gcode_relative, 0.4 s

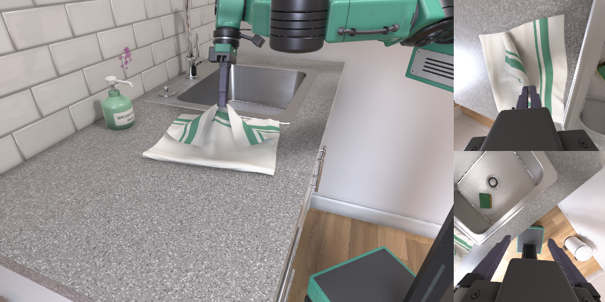R 448 54 1150, 0 0 -100, 0 -100 0, 80. L 328 496 988, -29 20 -93, 75 -55 -36, 5. Camera -337 748 1284, 79 -31 -53, -37 -93 -2

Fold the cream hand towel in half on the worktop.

T1 G91 G1 X0.2 Y-0.2 Z0.1
T2 G91 G1 X9.6 Y-7.1 Z-0.2 A0.4 B0.6 C0.0 S6.4
